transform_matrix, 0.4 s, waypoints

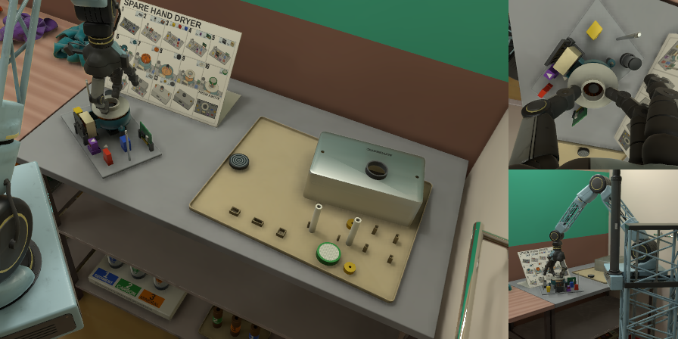R 388 533 961, 0 0 -100, 64 77 0, 42, tips 0 -34 176, 30 97 176, 0 31 178, -30 101 174. Base. Camera 196 -561 1823, 37 59 -72, 89 -44 9
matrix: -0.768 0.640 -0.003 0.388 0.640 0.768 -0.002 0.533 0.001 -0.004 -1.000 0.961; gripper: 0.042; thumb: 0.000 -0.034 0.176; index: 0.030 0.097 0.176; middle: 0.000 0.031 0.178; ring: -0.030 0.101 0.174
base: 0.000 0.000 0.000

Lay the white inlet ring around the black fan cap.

matrix: -0.768 0.640 -0.003 0.388 0.640 0.768 -0.001 0.532 0.001 -0.002 -1.000 0.953; gripper: 0.027; thumb: 0.000 -0.027 0.174; index: 0.030 0.096 0.176; middle: 0.000 0.022 0.176; ring: -0.030 0.100 0.174
